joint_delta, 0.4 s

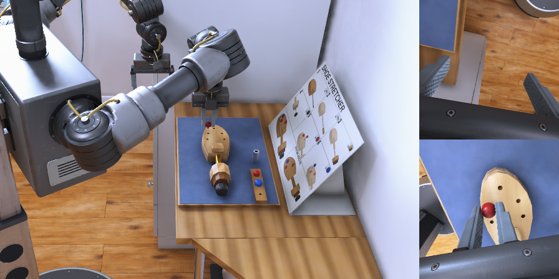R joints 105 -3 -118 79 -64 20 114, 555 -19 88, 0 0 -100, 85 -52 0, 19. L joints 113 23 -111 119 -69 12 -117, 459 159 144, 2 0 -100, -85 52 -2, 104. Torso joints 705. Base. Camera -272 -1082 1057, 49 62 -61, 81 -58 6

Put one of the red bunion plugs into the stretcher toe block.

R499511503514503493503481 B500500500
